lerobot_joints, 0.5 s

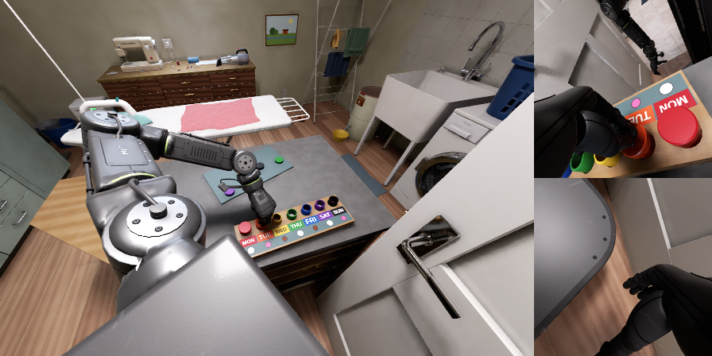R joints 1 16 -108 25 -32 -19 138, 41 -260 356, -48 -8 -87, 87 -2 -48, 81, tips 13 -10 103, 18 89 104, 3 90 105, -11 90 102, -24 88 86. L joints 72 94 -100 126 114 -53 -80, 287 293 846, 0 0 -100, 6 100 0, 0, tips 12 -36 104, 20 -41 105, 5 -43 105, -8 -34 51, -18 -34 46. Torso joints 692. Base. Head 48 47. Camera 103 60 1362, 46 51 -73, 74 -67 0
{"right_j1.pos": 1.1, "right_j2.pos": 16.0, "right_j3.pos": -108.2, "right_j4.pos": 25.1, "right_j5.pos": -32.4, "right_j6.pos": -19.1, "right_j7.pos": 137.8, "right_grip.pos": 100, "right_thumb_x.pos": 12.5, "right_thumb_y.pos": -10.4, "right_thumb_z.pos": 103.3, "right_index_x.pos": 17.7, "right_index_y.pos": 89.0, "right_index_z.pos": 104.3, "right_middle_x.pos": 3.3, "right_middle_y.pos": 89.7, "right_middle_z.pos": 105.3, "right_ring_x.pos": -10.5, "right_ring_y.pos": 90.0, "right_ring_z.pos": 102.2, "right_little_x.pos": -23.7, "right_little_y.pos": 87.9, "right_little_z.pos": 85.7, "left_j1.pos": 71.8, "left_j2.pos": 94.3, "left_j3.pos": -100.2, "left_j4.pos": 125.9, "left_j5.pos": 114.0, "left_j6.pos": -52.6, "left_j7.pos": -79.5, "left_grip.pos": 0, "left_thumb_x.pos": 12.2, "left_thumb_y.pos": -36.2, "left_thumb_z.pos": 103.8, "left_index_x.pos": 20.0, "left_index_y.pos": -41.3, "left_index_z.pos": 105.3, "left_middle_x.pos": 5.4, "left_middle_y.pos": -42.9, "left_middle_z.pos": 104.6, "left_ring_x.pos": -8.5, "left_ring_y.pos": -34.4, "left_ring_z.pos": 50.5, "left_little_x.pos": -17.9, "left_little_y.pos": -33.9, "left_little_z.pos": 45.8, "t1.pos": 691.9, "forward.pos": 0.0, "left.pos": 0.0, "turn_left.pos": 0.0, "pan.pos": 48.1, "tilt.pos": 46.8}

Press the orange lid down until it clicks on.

{"right_j1.pos": 1.4, "right_j2.pos": 16.7, "right_j3.pos": -108.3, "right_j4.pos": 26.6, "right_j5.pos": -30.8, "right_j6.pos": -19.8, "right_j7.pos": 136.2, "right_grip.pos": 100, "right_thumb_x.pos": 12.5, "right_thumb_y.pos": -10.3, "right_thumb_z.pos": 103.3, "right_index_x.pos": 17.8, "right_index_y.pos": 89.0, "right_index_z.pos": 104.3, "right_middle_x.pos": 3.3, "right_middle_y.pos": 89.6, "right_middle_z.pos": 105.3, "right_ring_x.pos": -10.6, "right_ring_y.pos": 89.9, "right_ring_z.pos": 102.2, "right_little_x.pos": -23.7, "right_little_y.pos": 87.8, "right_little_z.pos": 85.8, "left_j1.pos": 70.8, "left_j2.pos": 93.2, "left_j3.pos": -101.2, "left_j4.pos": 124.5, "left_j5.pos": 113.9, "left_j6.pos": -51.2, "left_j7.pos": -80.9, "left_grip.pos": 0, "left_thumb_x.pos": 14.2, "left_thumb_y.pos": -53.2, "left_thumb_z.pos": 96.8, "left_index_x.pos": 17.0, "left_index_y.pos": -33.3, "left_index_z.pos": 101.3, "left_middle_x.pos": 4.4, "left_middle_y.pos": -35.9, "left_middle_z.pos": 100.6, "left_ring_x.pos": -8.4, "left_ring_y.pos": -36.3, "left_ring_z.pos": 47.2, "left_little_x.pos": -17.7, "left_little_y.pos": -33.9, "left_little_z.pos": 43.6, "t1.pos": 690.9, "forward.pos": 0.0, "left.pos": 0.0, "turn_left.pos": 0.0, "pan.pos": 48.1, "tilt.pos": 46.8}
